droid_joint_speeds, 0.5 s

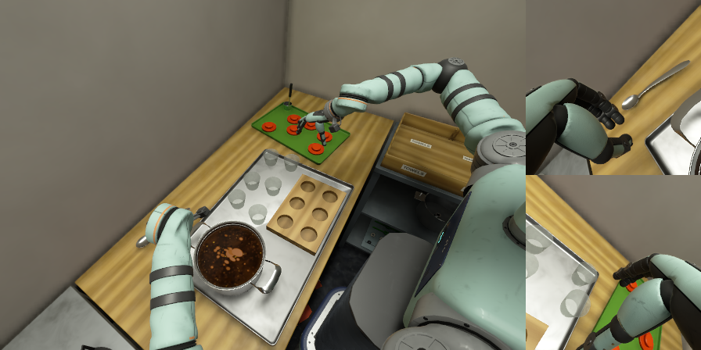R joints 81 74 -68 119 -144 84 -135, 517 -216 224, 0 0 -100, 100 0 0, 81, tips 13 -10 103, 18 89 104, 3 90 105. L joints 56 60 -37 94 75 -89 73, 605 306 177, 0 0 -100, -99 -14 0, 16, tips 13 -27 103, 18 -53 104, 4 -58 104. Torso joints 240. Base. Camera 218 365 772, 43 -49 -76, -76 -65 -2

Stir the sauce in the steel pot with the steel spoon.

[0.00, 0.00, 0.00, 0.00, 0.00, 0.00, 0.00, 0.00, 0.000, 0.000, 0.000, 0.000, 0.000, 0.000, 0.000, 0.000, 0.000, 0.00, 0.00, 0.00, 0.00, 0.01, -0.01, 0.00, 0.68, -0.001, 0.014, 0.003, 0.000, -0.010, 0.003, 0.000, 0.000, 0.000, 0.000, 0.000, 0.000, 0.000]
